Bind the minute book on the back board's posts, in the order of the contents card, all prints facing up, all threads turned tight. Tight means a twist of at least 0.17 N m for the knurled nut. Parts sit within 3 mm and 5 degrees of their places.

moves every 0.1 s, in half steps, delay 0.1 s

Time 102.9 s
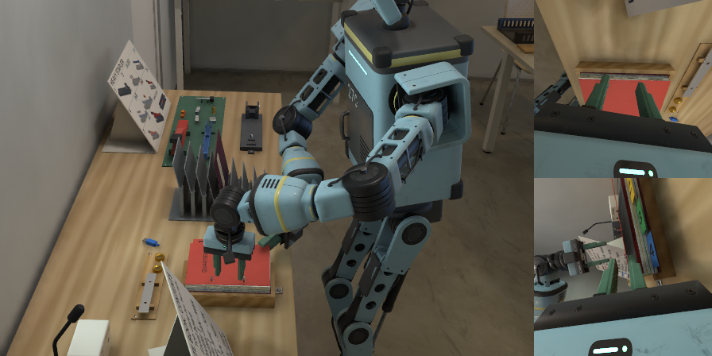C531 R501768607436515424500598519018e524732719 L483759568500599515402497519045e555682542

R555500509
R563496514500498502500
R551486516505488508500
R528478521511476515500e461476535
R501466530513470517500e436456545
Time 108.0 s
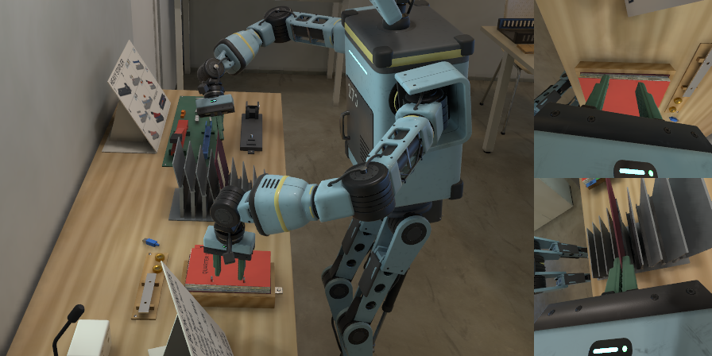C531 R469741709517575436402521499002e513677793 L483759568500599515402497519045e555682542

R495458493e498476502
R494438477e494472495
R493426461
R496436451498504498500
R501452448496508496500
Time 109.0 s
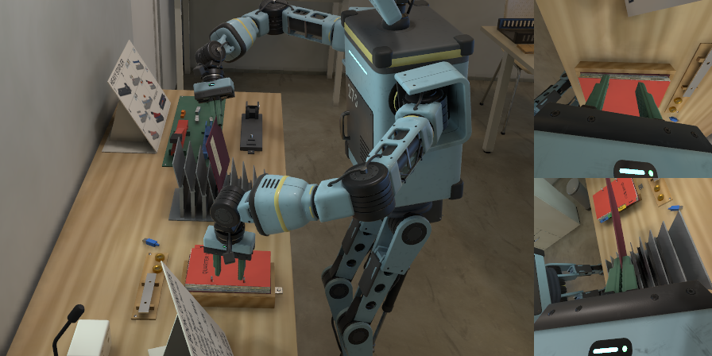C531 R468720690515572432404526506002e507668786 L483759568500599515402497519045e555682542

R516512437487520487500e486506479
R518516435485522485500
R520524435483522482500
R522526436483522482500
R524528436481524482500
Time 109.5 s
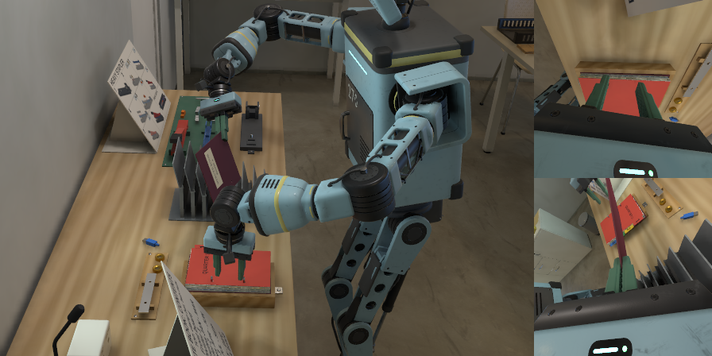C531 R473724671509560420412542521002e503672780 L483759568500599515402497519045e555682542

R524532436482526480500
R526534438480524480500
R526534438480524480500
R527538440480524480500
R527536440480524480500
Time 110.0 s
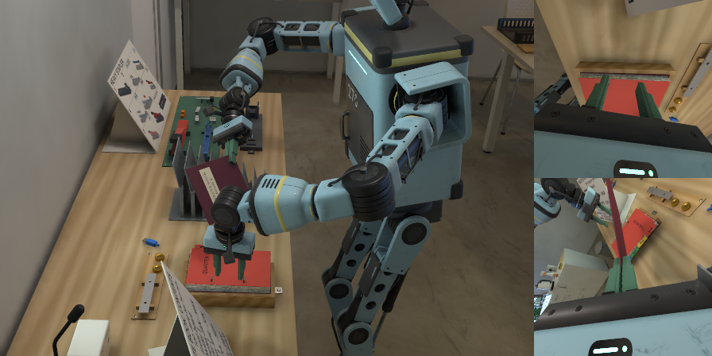C531 R480733653499544410428561531002e500681771 L483759568500599515402497519045e555682542

R529538442480526480500
R531534444481526482500
R533534445481526482500
R531534446480526480500
R530532450480526480500
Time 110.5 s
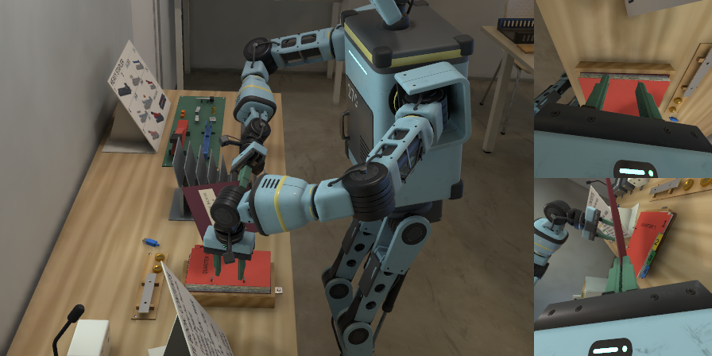C531 R488743637483529406449579534002e499695758 L483759568500599515402497519045e555682542

R532530453481526482500
R530528454481526482500
R530528456481526482500
R528526460481528482500
R525524464481528482500e547562450
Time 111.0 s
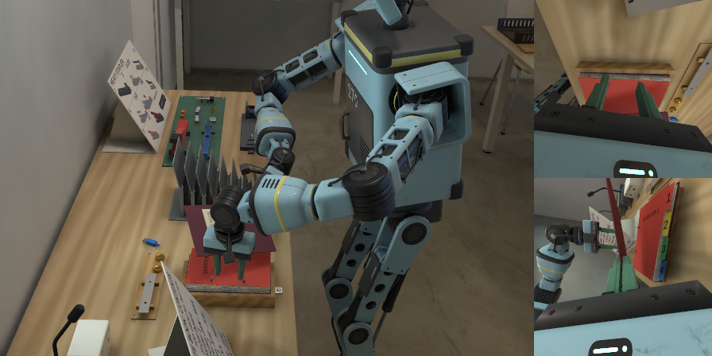C531 R495751625465518408470591529002e507717746 L483759568500599515402497519045e555682542

R523524466483528482500
R519520468483526482500
R517522471483526482500
R510520475485522487500
R504520474489518491500
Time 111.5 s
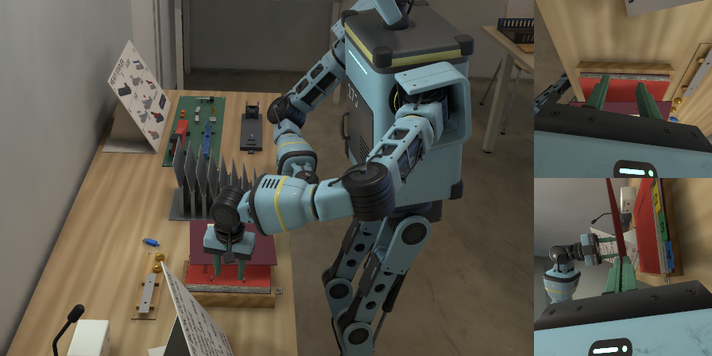C531 R502759614443511419494598517002e521732732 L483759568500599515402497519045e555682542

R496518476495510493500
R492516479
R491510489
hold
hold
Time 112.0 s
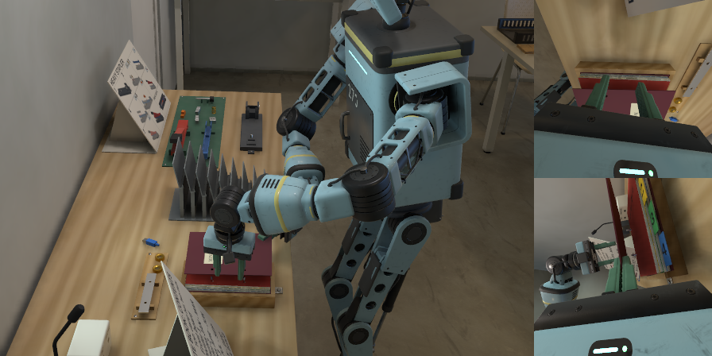C531 R501763609437510423501599512002e527736724 L483759568500599515402497519045e555682542

hold
R499504492500500502500
R497510488
R499512490
R500512496
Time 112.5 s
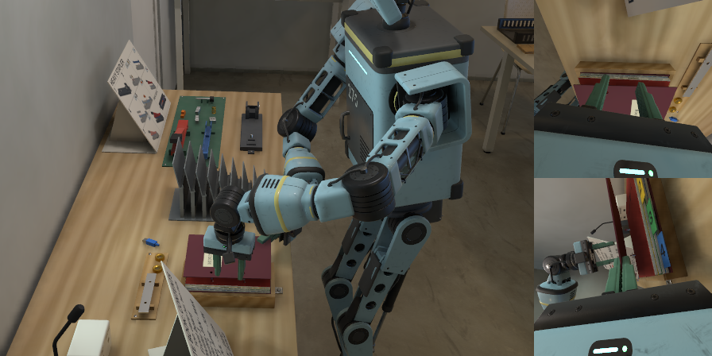C531 R501765607436510423500599512002e528736722 L483759568500599515402497519045e555682542

R502512498
R500514500
R500510498506500501500
R500504498514500501500
hold
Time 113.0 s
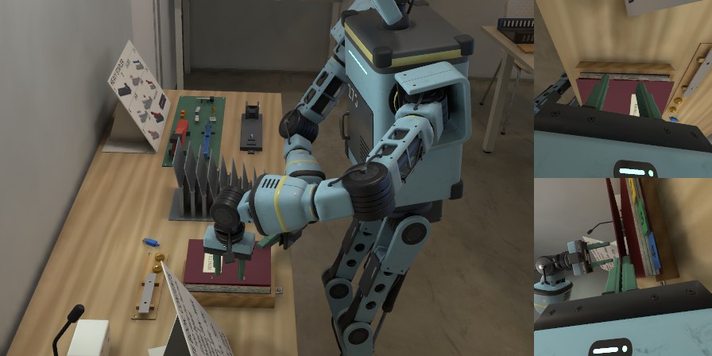C531 R501768606437512424500599516002e529736721 L483759568500599515402497519045e555682542

hold
hold
R500500500500500500516
hold
hold
hold
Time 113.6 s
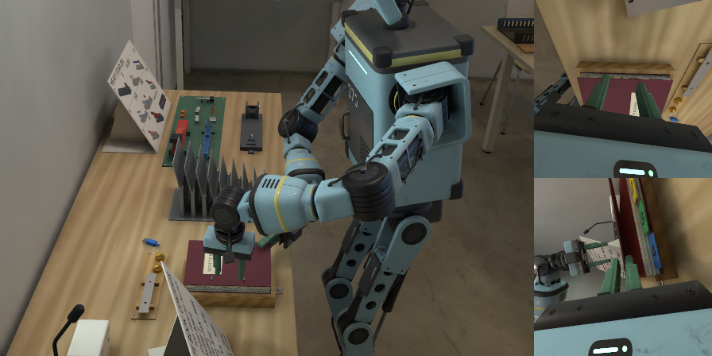C531 R501768606437514424500598519017e529736721 L483759568500599515402497519045e555682542

R504500500
R518500504
R536500505
R553498509e511510507
R563494516502500498500
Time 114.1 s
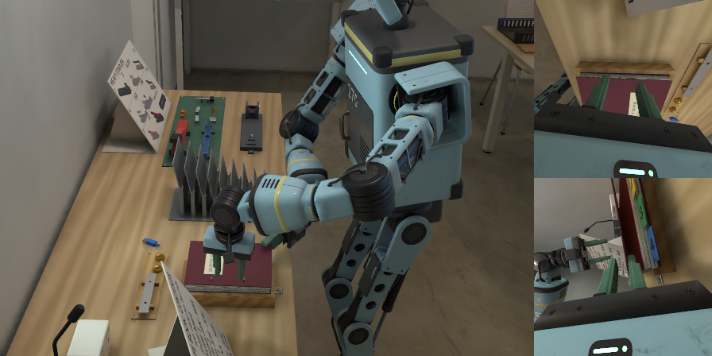C531 R503768607437514424500598519018e530737721 L483759568500599515402497519045e555682542

R541476538508500495500
R511458559515500489500
R486450571517500485500e452472568
R474450572517500485500e444462565
R466450571517500485500e444454561
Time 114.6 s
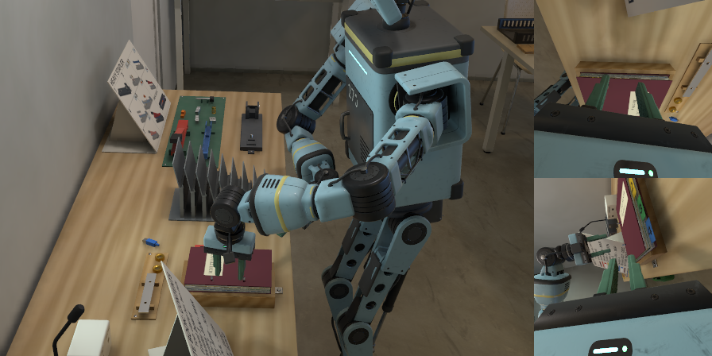C531 R513761617438524426506596526018e526736733 L483759568500599515402497519045e555682542

R462452569520500484500
R456452568520500484500
R454456568517500485500
R452454568517500485500
R450454568519500486500e455422556
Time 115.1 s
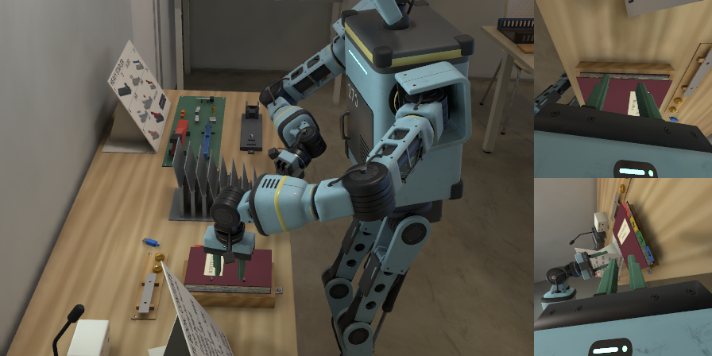C531 R502747638443547432520588544018e512722749 L483759568500599515402497519045e555682542

R450456568519500486500e459416555
R448458566518500483500
R446458566518500483500
R446456566519500486500
R446458566519500486500
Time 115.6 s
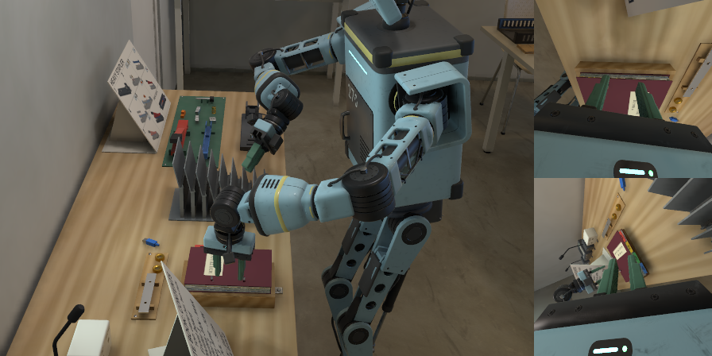C531 R490736655451564441531577556018e503700765 L483759568500599515402497519045e555682542

R446460566520500484500
R446460566518500483500
R446460564518500483500
R453466558520500484500
R464472547517500485500
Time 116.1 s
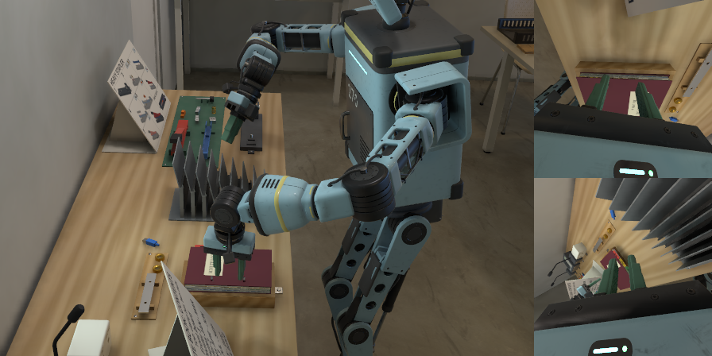C531 R475724673461579453541561568018e502681776 L483759568500599515402497519045e555682542

R480484526511500491500
R493494507
hold
hold
R500498500 L498498500
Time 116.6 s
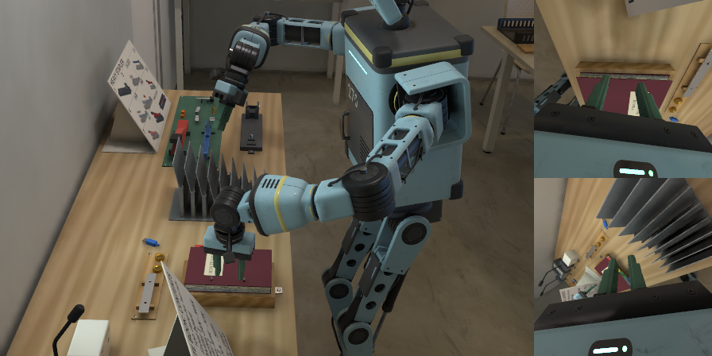C531 R469719681468587461545550574018e502676778 L483759568500599515402497519045e555682542

L498496500
R500498500e492504501 Le499500492
Re484510503 L500498500e499506486
R500500500e480518502 L502500500e502516482
Re480518502 Le504514482
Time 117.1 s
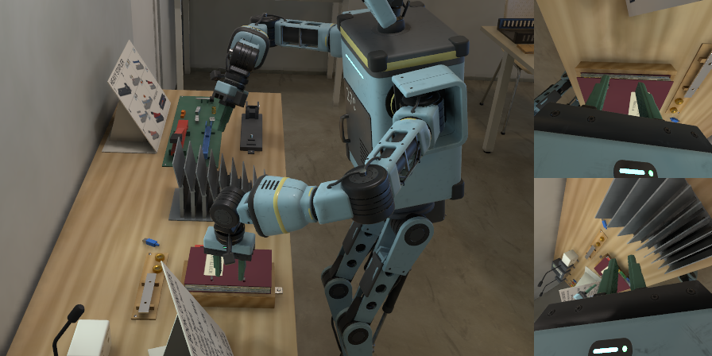C531 R469720681469587461546549574018e501677778 L483759568501599515402498519045e554683541

R500494500500500502500e480522502 Le502518482
Re478526500 Le502526482
Re478528498 L498496500e502530482
R498496500e478530498 Le501530484
Re478530496 Le501532486
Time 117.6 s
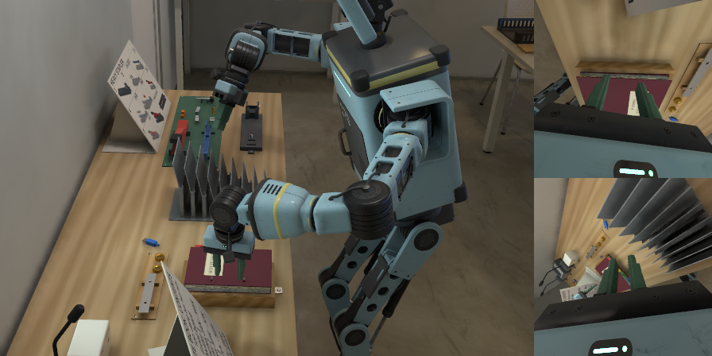C531 R469719681468586461545550574018e495684778 L483759568500599514402497519045e555689536

Re480530494 Le501534488
R500498500e482526494 Le501532490
Re482526494 Le499532492
Re483528492 L500500502e499536492
R500500500e485528491 Le499538494
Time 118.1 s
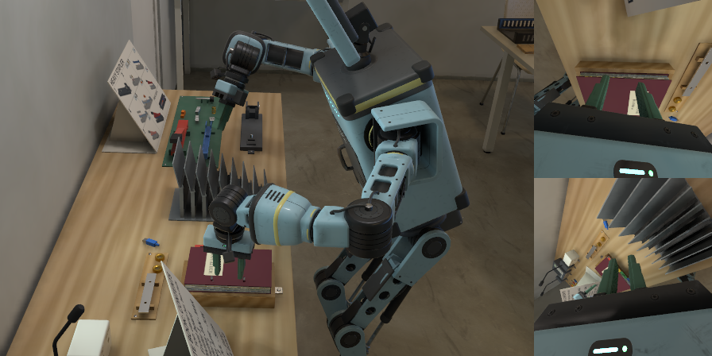C531 R469719681468586461545550574018e490692777 L483759568500599514402497519045e555698533

Re487526491 L500500500e498534496
Re489522491 Le496530496
R498502500e489520493 L500502500e496528498
Re493518493 L500502500e496526498
R500500500e495512493 Le496520500
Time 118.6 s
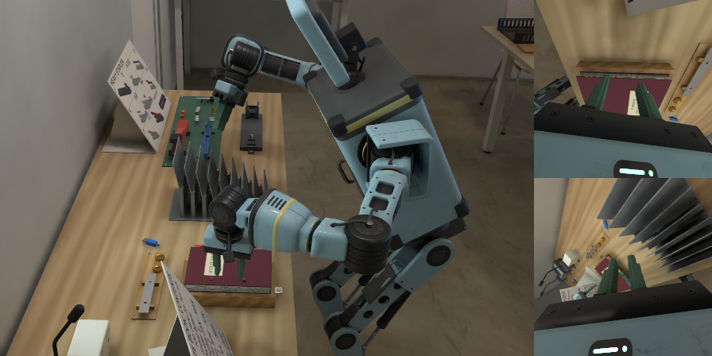C531 R469719681468586461545550574018e486699774 L483759568500599514402497519045e555707531

Re496510496 L500504500e496516500
R500504500 Le496510500
hold
hold
hold
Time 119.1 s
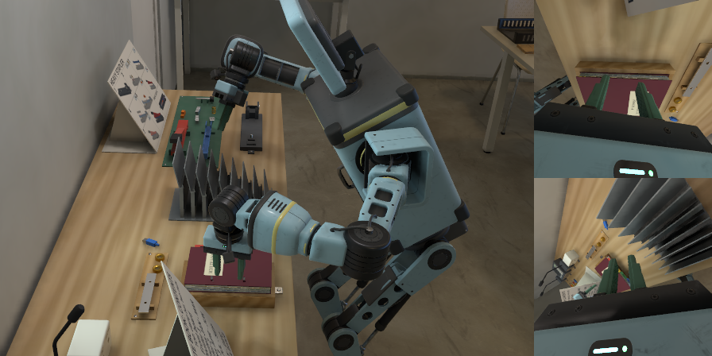C531 R469719681468586461545550574018e485702773 L483759568500599514402497519045e554711531

hold
L471502506498498500500
L441502513496494500500
L424504517496494500500
L420506517494494499500
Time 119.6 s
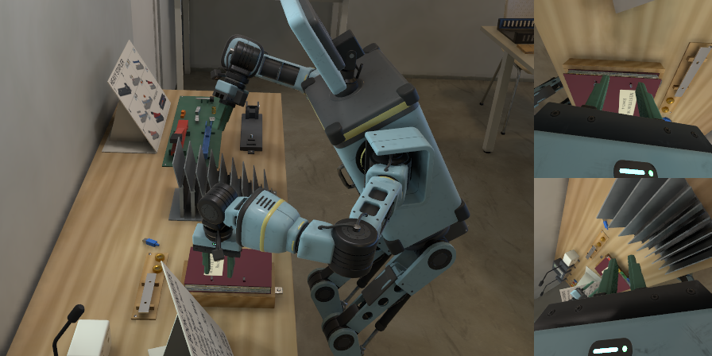C531 R469719681468586461545550574018e485702773 L477759569500599513402498517045e548711533

L418508515494492499500
L418510515494492499500
L418512517494492499500
L418516517494492499500
L420522517494492501500
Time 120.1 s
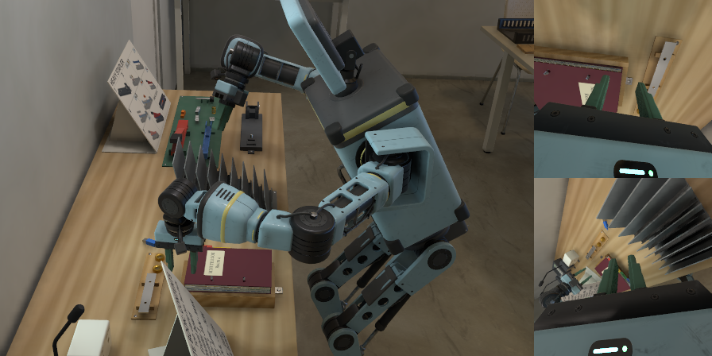C531 R469719681468586461545550574018e485702773 L454761574501600508401500510045e527712545

L422528515494492501500
L429538514494494501500
L439548513494494501500
L459550506494492501500
L478544502494492499500
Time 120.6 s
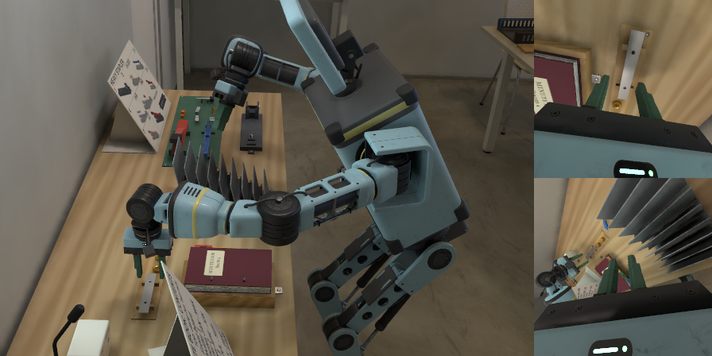C531 R469719681468586461545550574018e485702773 L433771579501600503400500503045e511715564

L492526497
L498510500498500502500
hold
hold
L500512498
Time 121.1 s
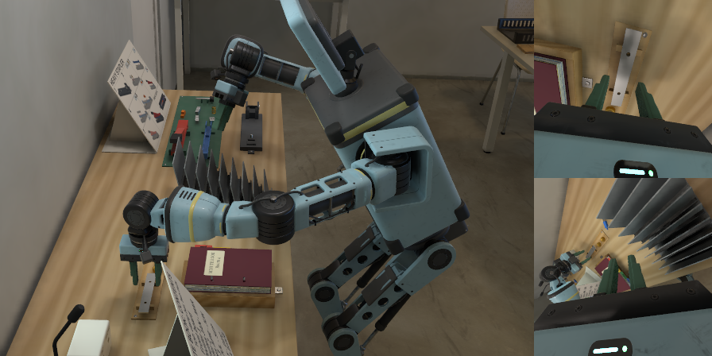C531 R469719681468586461545550574018e485702773 L432775579500600500400500500045e508717568

L500524498
L500530500
L500528500500498500500
L500524500
L500518500
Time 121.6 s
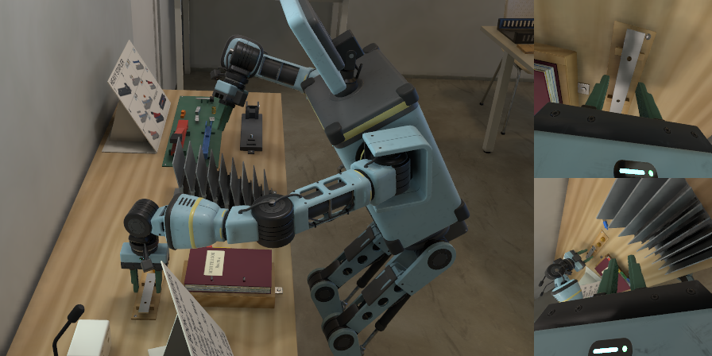C531 R469719681468586461545550574018e485702773 L432781579500600501400500500045e508720569

L500510500
hold
hold
L500500500500500500460
L500500500500500500460
L500500500500500500462
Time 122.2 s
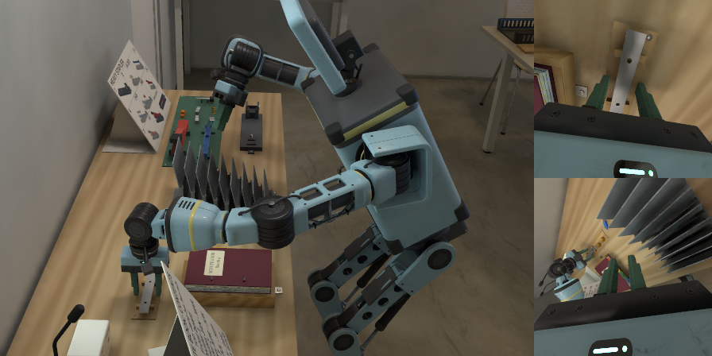C531 R469719681468586461545550574018e485702773 L431784579500600501400500499038e508721569

hold
L500498500
L500486500
L502472500500498500500
L504462500500488500500
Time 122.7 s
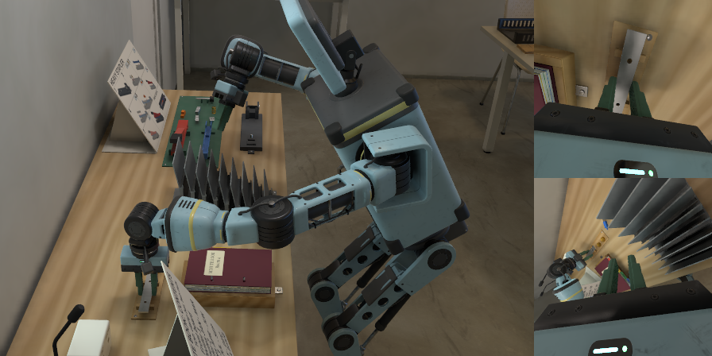C531 R469719681468586461545550574018e485702773 L431782579500600501400500499023e508721569

L508456499500476500500
L514454499500470500500
L520454500500466500500
L526458500500464498500
L530464501500466498500
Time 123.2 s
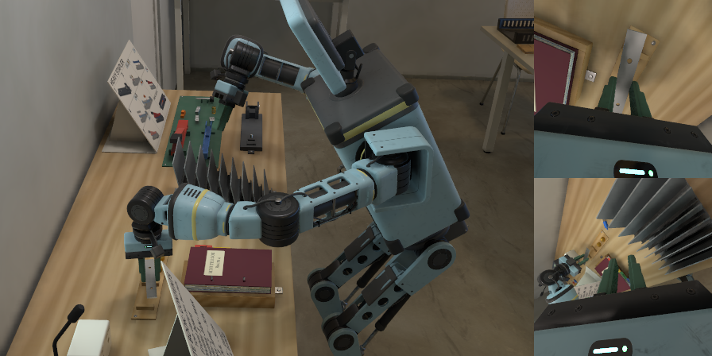C531 R469719681468586461545550574018e485702773 L435771578499600500403500477023e511715563

L536470499500466500500e525482464
L540474500500464500500
L544480500502464498500
L546484500502466498500
L546488498500466500500
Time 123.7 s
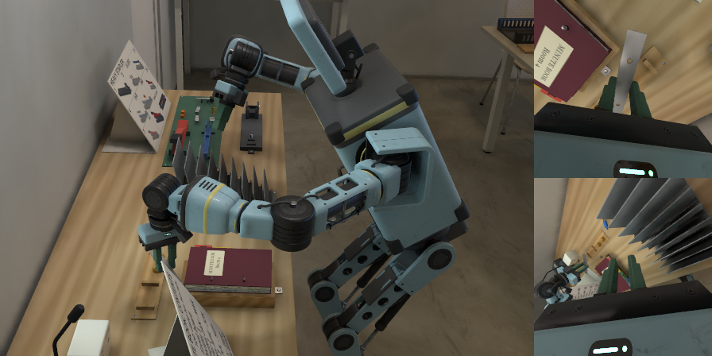C531 R469719681468586461545550574018e485702774 L444763578500600500414500449023e518712554

L546490500500466500500
L548494500500464498500
L548498498500464498500
L548500498500466500500
L548502500500466500500
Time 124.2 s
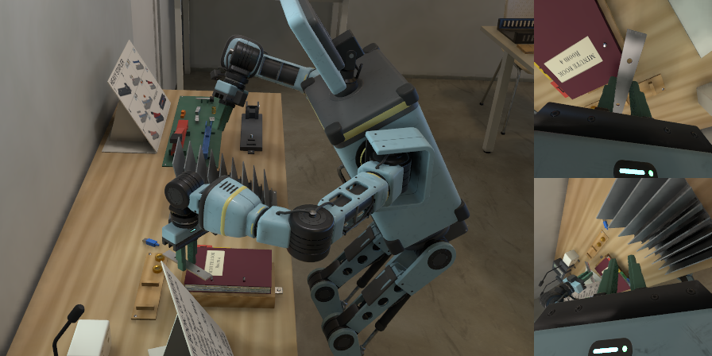C531 R469719681468586461545550574018e485702774 L458761578500600500438500421023e528712545

L548506500500464498500
L548508500502464498500
L548508498502466498500
L548510498500466500500
L546514500500466500500
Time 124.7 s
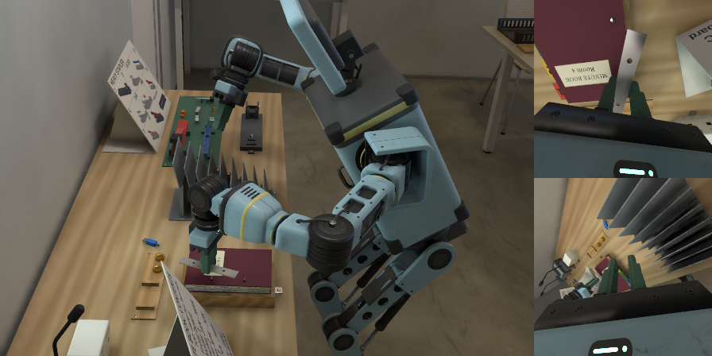C531 R469719681468586461545550574018e485702774 L471762578500600501468500405023e538713538

L542516500500466498500e534498483
L532518499500468498500
L520518500500472500500
L510512501500484500500
hold
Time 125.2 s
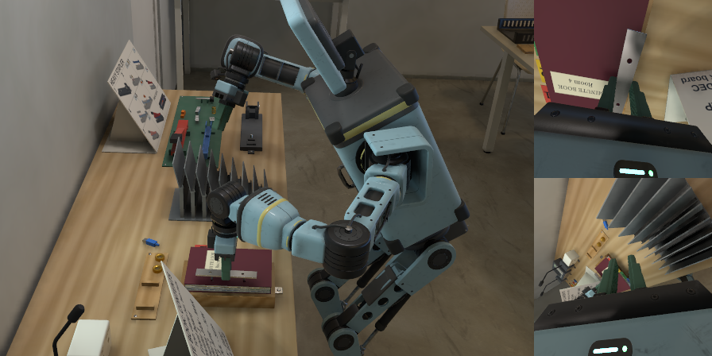C531 R469719681468586461545550574018e485702774 L481767578500600500498500400023e546713534

L500500500
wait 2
L500502504
L499506506
L499508506
L500510504
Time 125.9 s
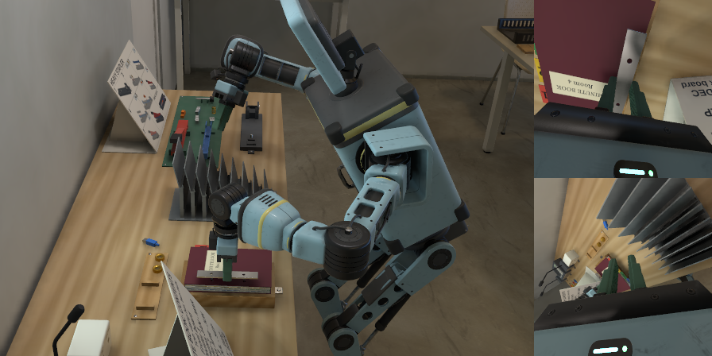C531 R469719681468586461545550574018e485702773 L482768578500600500500500400023e546714534

L502510502
L502512500
L500512500
L498512500
L500508500
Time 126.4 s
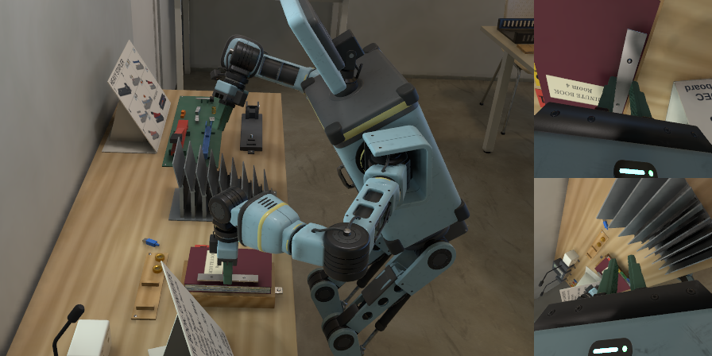C531 R469719681468586461545550574018e485702773 L482771579500600500500500400023e546715534

L500506500
hold
hold
hold
L500502500500498500510
hold
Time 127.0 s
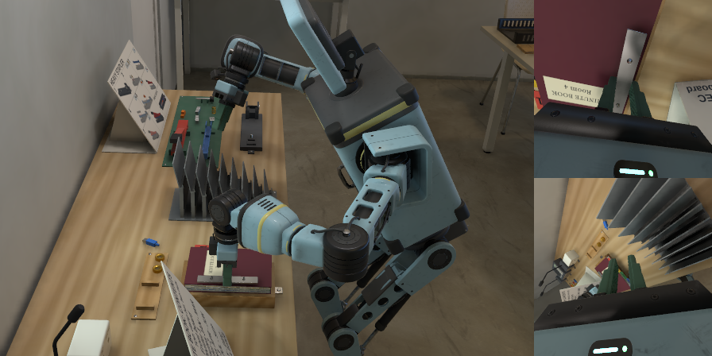C531 R469719681468586461545550574018e485702773 L482772579500600500500500400023e545715535

hold
hold
L498496500500500500508
L496486502
L483474509500508500500
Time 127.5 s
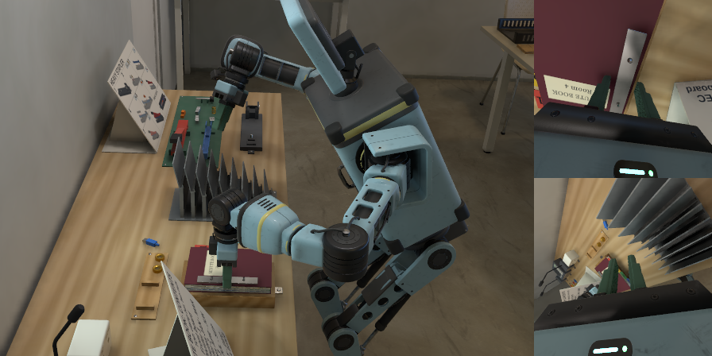C531 R469719681468586461545550574018e485702773 L481772579500600500501500400040e545715535

L464468519500518500500
L445468529500526500500
L432474538500530500500
L424484542500530500500
L422492541500530500500e429490552
